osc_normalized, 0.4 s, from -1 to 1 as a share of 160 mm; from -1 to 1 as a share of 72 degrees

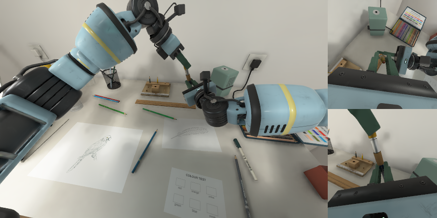R 704 -50 124, 95 31 -8, 32 -86 39, 10. L 686 -21 211, 25 -65 -72, -94 -35 -1, 22. Base. Camera 258 10 368, 73 9 -68, 12 -99 0

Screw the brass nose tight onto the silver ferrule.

[-0.001, 0.000, 0.000, -0.186, -0.067, -0.001, 1.00, -0.045, 0.127, -0.085, 0.009, 0.115, 0.117, 0.61, 0.000, 0.000, 0.000]
